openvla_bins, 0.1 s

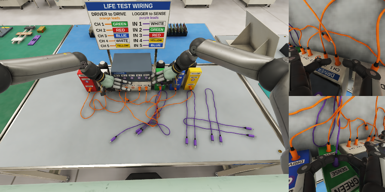R 102 -76 799, -44 43 79, -90 -13 -43, 5, tips 0 -14 129, 23 78 145, 0 9 131, -23 78 145. L -171 -38 824, 43 41 80, -90 14 41, 25, tips 0 22 129, 23 -100 131, 0 -21 130, -23 -103 129. Base. Head -2 53. Camera 695, 0 -60 -80

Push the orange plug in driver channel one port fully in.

128 128 128 128 128 128 0 128 128 128 128 128 128 128 128 128 128 128 128 129 128 130 128 128 128 52 128 128 128 128 128 128 128 128 128 128 128 128 128 128 128 128 128
